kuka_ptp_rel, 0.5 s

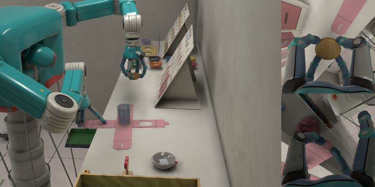R joints 62 15 -77 116 60 -98 4, 260 -1 0, 2 1 -100, -24 97 0, 20, tips 0 -17 112, 76 0 122, 0 16 112, -88 0 115. L joints 83 64 -77 117 -87 83 -26, 410 225 134, 0 1 -100, -11 -99 -1, 48, tips 0 31 123, 31 0 123, 0 -31 123, -31 0 123. Torso joints 397. Base. Camera 783 -1139 640, -23 89 -39, 97 24 -1

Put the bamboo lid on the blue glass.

R: PTP_REL {A1 -0.23, A2 -0.03, A3 -0.29, A4 -0.27, A5 -0.29, A6 0.29, A7 -0.17}
R: GRIP(5.7)
R: SET_index({index_x -1.2, index_y 0.0, index_z 0.0})
L: PTP_REL {A1 5.24, A2 -21.80, A3 -0.61, A4 -11.30, A5 -0.76, A6 1.93, A7 24.39}
L: GRIP(33.3)
SET_torso({t1 2.6})
